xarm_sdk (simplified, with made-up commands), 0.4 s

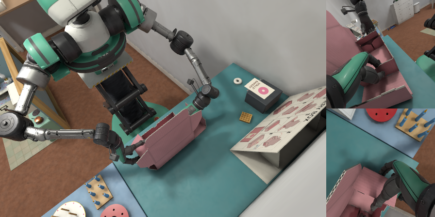R 518 -133 825, 24 74 -63, 2 -66 -75, 87, tips 9 -24 118, 21 78 125, 4 79 125, -10 40 66, -21 39 60. L 494 105 777, -19 -24 -95, -2 97 -24, 0, tips 16 -41 123, 27 -52 126, 8 -52 126, -10 -43 56, -21 -42 50. Camera 921 -145 1633, -53 23 -82, 60 78 -17
right.set_servo_cartesian([517.8, -133.0, 824.7, -130.1, -10.0, -9.7])
right.set_gripper_position(771)
right.move_thumb(8.8, -23.8, 117.5)
right.move_index(20.7, 78.0, 125.0)
right.move_middle(4.0, 78.5, 124.9)
right.move_ring(-9.8, 40.1, 65.9)
right.move_little(-21.1, 38.6, 59.9)
left.set_servo_cartesian([494.2, 105.1, 776.9, -165.6, -11.2, 178.5])
left.set_gripper_position(0)
left.move_thumb(16.4, -40.9, 122.6)
left.move_index(27.3, -51.8, 126.1)
left.move_middle(7.8, -52.5, 125.6)
left.move_ring(-10.2, -43.2, 55.9)
left.move_little(-21.4, -41.8, 49.7)

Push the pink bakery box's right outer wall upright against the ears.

right.set_servo_cartesian([517.7, -110.6, 823.3, -131.3, -11.7, -11.6])
right.set_gripper_position(759)
right.move_thumb(8.9, -23.8, 117.5)
right.move_index(20.6, 78.0, 125.0)
right.move_middle(4.1, 75.3, 126.0)
right.move_ring(-9.8, 40.0, 65.9)
right.move_little(-20.8, 38.6, 59.9)
left.set_servo_cartesian([492.1, 105.3, 765.6, -165.8, -13.3, 178.4])
left.move_thumb(18.8, -69.3, 108.4)
left.move_index(18.1, -33.2, 117.5)
left.move_middle(4.3, -36.4, 115.7)
left.move_ring(-10.5, -43.3, 56.1)
left.move_little(-21.5, -41.9, 50.6)
